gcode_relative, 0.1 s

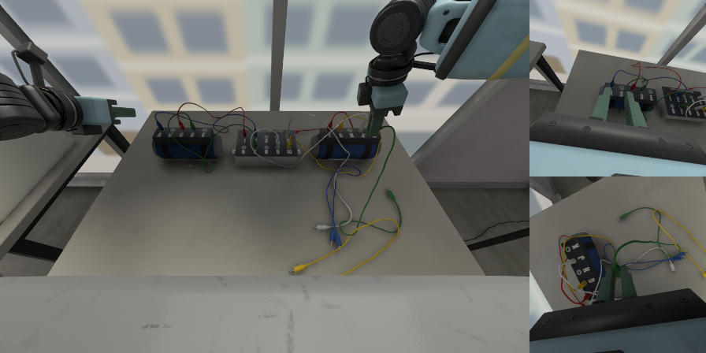R 537 -267 1020, -3 -26 -97, -99 17 -1, 12. L 567 345 1045, 81 -8 -58, -9 -100 0, 25. Base. Head 0 54. Camera 186 0 1302, 59 0 -81, 0 -100 0

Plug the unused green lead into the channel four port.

T1 G91 G1 X9.2 Y15.6 Z0.8 A-3.3 B0.5 C6.9 S0.0
